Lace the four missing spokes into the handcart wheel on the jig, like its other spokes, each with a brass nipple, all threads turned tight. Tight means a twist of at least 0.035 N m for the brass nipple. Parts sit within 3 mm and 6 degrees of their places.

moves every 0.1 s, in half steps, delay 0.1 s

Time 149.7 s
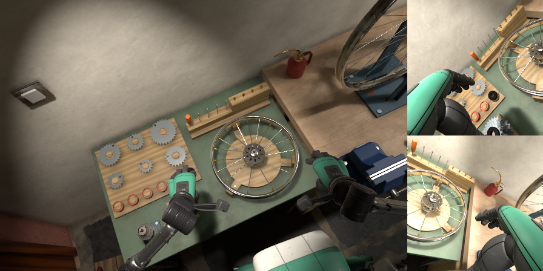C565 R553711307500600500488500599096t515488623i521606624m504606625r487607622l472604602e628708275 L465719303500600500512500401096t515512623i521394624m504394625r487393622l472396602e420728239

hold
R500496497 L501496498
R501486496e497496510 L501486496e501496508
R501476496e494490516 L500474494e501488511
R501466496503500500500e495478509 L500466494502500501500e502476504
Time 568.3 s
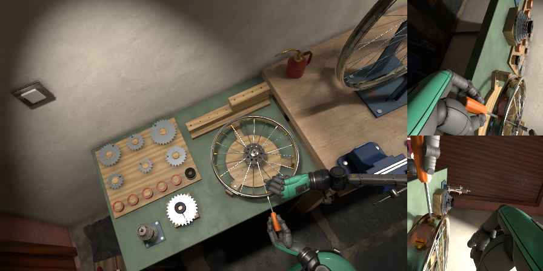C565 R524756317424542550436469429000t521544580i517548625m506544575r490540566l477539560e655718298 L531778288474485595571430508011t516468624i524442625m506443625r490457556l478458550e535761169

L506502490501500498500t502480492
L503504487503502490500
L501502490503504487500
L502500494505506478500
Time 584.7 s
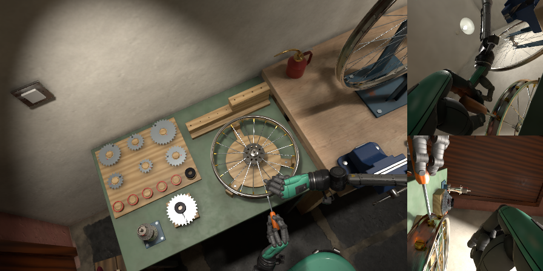C565 R524756317424542550436469429000t521544580i517548625m506544575r490540566l477539560e655718298 L530779289483476595433574507011t515468624i524441626m506442625r490457556l478458550e509752182

L500500500497498516500
hold
hold
hold
L500498500496494517500
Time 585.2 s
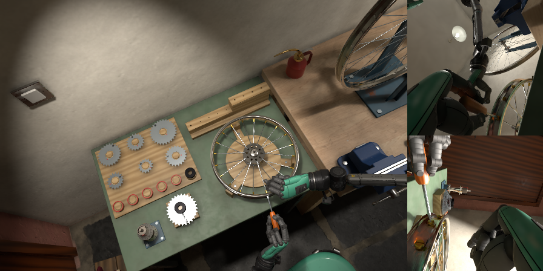C565 R524756317424542550436469429000t521544580i517548625m506544575r490540566l477539560e655718298 L530779289484476596425566504011t515468624i524441626m506442625r490457556l478458550e507751181

L502496501490488542500
L503496500485482564500
L503496500479480580500e451464447
L503496500477480588500
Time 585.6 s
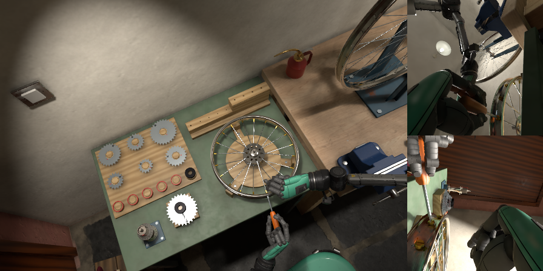C565 R524756317424542550436469429000t521544580i517548625m506544575r490540566l477539560e655718298 L530778289483477596413549496011t515468624i523441626m506443625r490457556l478458550e502748175

L501498498477480591500
L501498498476480593500
L501498498476482593500
L503500500477484591500
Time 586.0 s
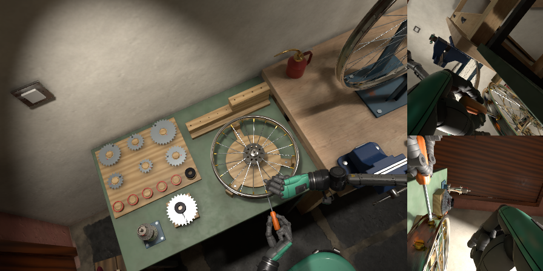C565 R524756317424542550436469429000t521544580i517548625m506544575r490540566l477539560e655718298 L530778289481482596406475476011t515468624i523441626m506443625r490457556l478458550e496743163

L503500500477482591500
L501500498477480591500
L500500497477480591500
L500500500477480591500e569540517
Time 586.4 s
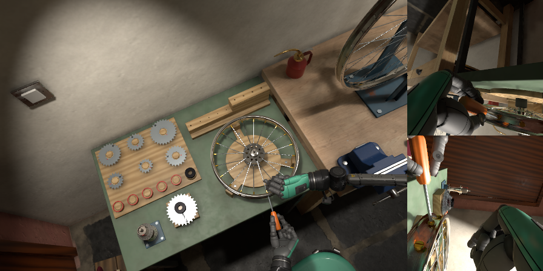C565 R524756317424542550436469429000t521544580i517548625m506544575r490540566l477539560e655719298 L531778289480484597448418476011t515468624i524441626m506443625r490457556l478458550e507749158

L502500501477480591500
L502500501477478591500
L504500501477478591500
L506500502477480591500
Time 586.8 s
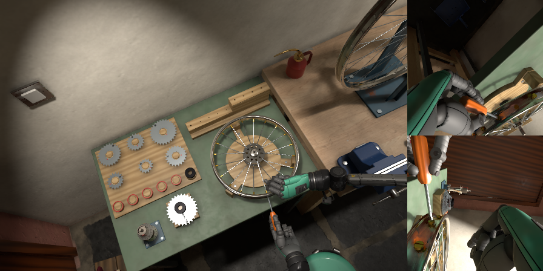C565 R524756317424542550436469429000t521544580i517548625m506544575r490540566l477539560e655718298 L530778289476486596516402489011t515468624i523441626m506443625r490457556l478458550e520757163

L504502501480482588500
L504502501483484572500
L504500501488488551500t502481493i497514494
L504500495
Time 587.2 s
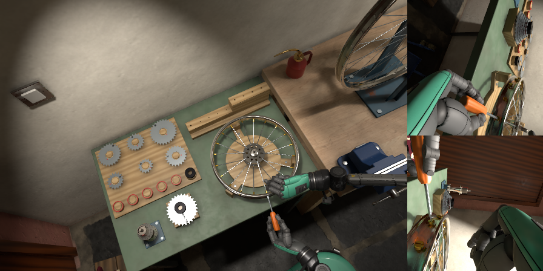C565 R524756317424542550436469429000t521544580i517548625m506544575r490540566l477539560e655718298 L530778289473484595571430509011t515468624i523441626m506443625r490457556l478458550e527760173

L503504490501500498500
L503504487502502489500
L503502490503502487500
L502502494505504478500
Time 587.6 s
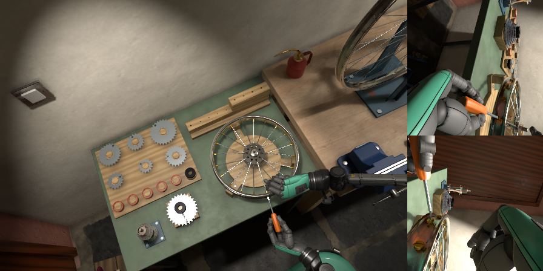C565 R524756317424542550436469429000t521544580i517548625m506544575r490540566l477539560e655718298 L531778287473484595575435511011t515468624i523441625m506443625r490457556l478458550e528760173

L500502497509508465500
L498500499514514441500
L498500499521518415500
L498498499524520405500
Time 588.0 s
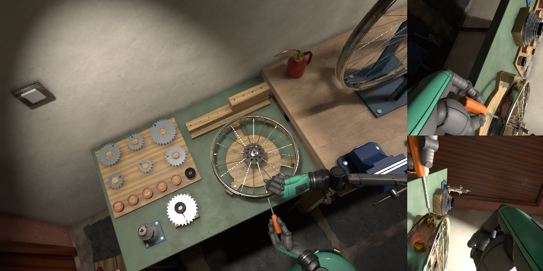C565 R524756317424542550436469429000t521544580i517548625m506544575r490540566l477539560e655718298 L531779286474485595555416502011t515468624i523441625m506443625r490457556l478458550e525759168

L498498499524520402500
L500498500524522402500
L500500500524522402500
L499500502524522402500
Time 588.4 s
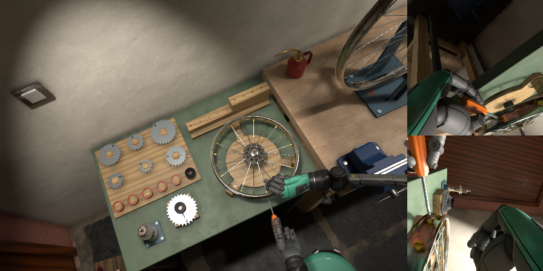C565 R524756317424542550436469429000t521544580i517548625m506544575r490540566l477539560e655718298 L531779286477486596484403482011t515468624i523441625m506443625r490457556l478458550e514753158

L497500500525522400500t501481493
L497500500525520400500
L494502500524520402500
L494502500525520403500
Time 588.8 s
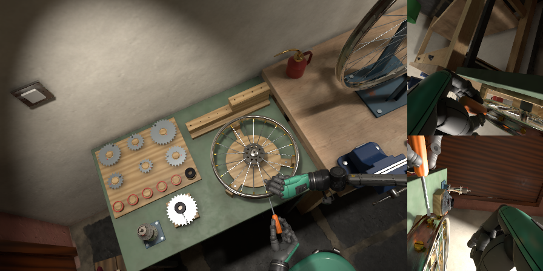C565 R524756317424542550436469429000t521544580i517548625m506544575r490540566l477539560e655718298 L532779286480484597421445474011t514468624i523441625m506443625r490457556l478458550e501745157

L494502500525520403500
L497502500525522403500
L497502500527524404500
L497500500527526404500e547536572
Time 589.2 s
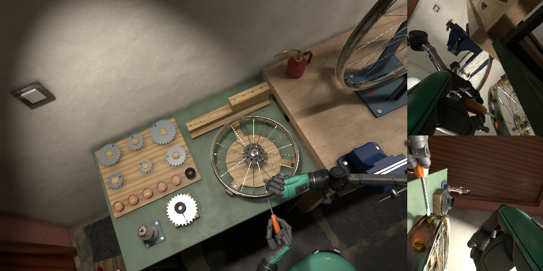C565 R524756317424542550436469429000t521544580i517548625m506544575r490540566l477539560e655718298 L531779286481480596403517485011t514468624i523441625m506443625r490457556l478458550e499745167

L499500502523524409500
L500498503515516436500
L503498503509506468500
L502498501503502487500
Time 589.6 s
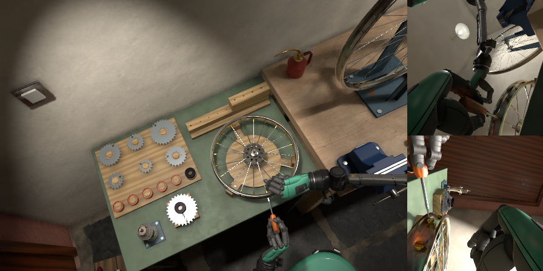C565 R524756317424542550436469429000t521544580i517548625m506544575r490540566l477539560e655718298 L530779287484476596431572506011t514468624i523441625m506443625r490457556l478458550e508752180

L500500500501500496500
L500500500
hold
hold
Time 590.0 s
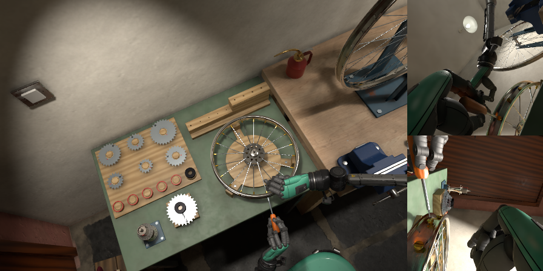C565 R524756317424542550436469429000t521544580i517548625m506544575r490540566l477539560e655718298 L530779287483475595435576508011t514468624i523441625m506443625r490457556l478458550e510753182

L503498503500498497500
L503498505500498494500
L502498504
L500498503501500498500
